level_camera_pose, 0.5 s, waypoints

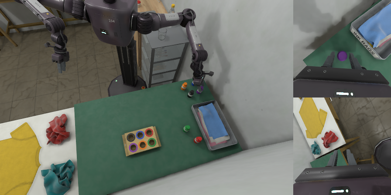R -540 788 610, -22 87 -45, 13 48 87, 28. L 450 927 579, 43 87 -25, -50 0 -87, 47. Base. Camera 996, 3 89 46, 100 -3 0
R365697402478587455513548587028 L613732395543587475450500413047 B500500500

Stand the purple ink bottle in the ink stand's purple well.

L612732395544586475450500413041
